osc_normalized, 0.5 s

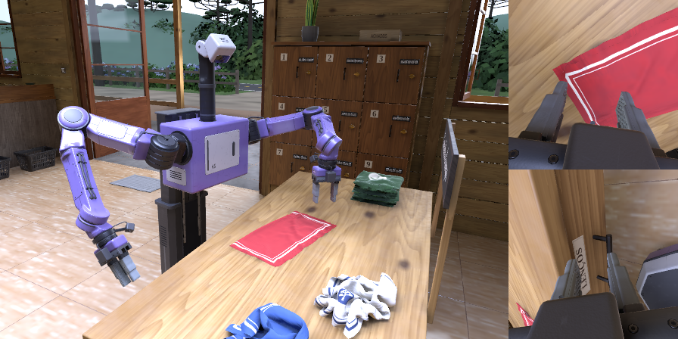R 200 -491 798, 59 12 -80, -77 -23 -60, 33. L 500 148 933, 0 0 -100, -64 -77 0, 60. Base. Camera 1024 -1007 1414, -57 77 -29, 80 60 2

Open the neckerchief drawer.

[-0.082, 0.288, -0.367, 0.143, -0.380, -0.100, 0.29, 0.000, 0.000, 0.000, 0.000, 0.000, 0.000, -0.27, 0.000, 0.000, 0.000]
